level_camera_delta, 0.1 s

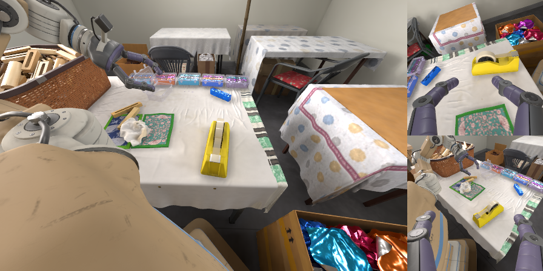R 162 34 92, -61 51 61, 74 8 67, 126, tips 0 -74 146, 0 74 147. L -144 173 387, 83 55 3, -11 22 -97, 55, tips 0 36 146, 0 -35 147. Camera 420, 0 73 69, 100 0 0

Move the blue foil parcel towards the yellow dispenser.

R500500500500500500500 L522494568517497497501t500500500i500500500
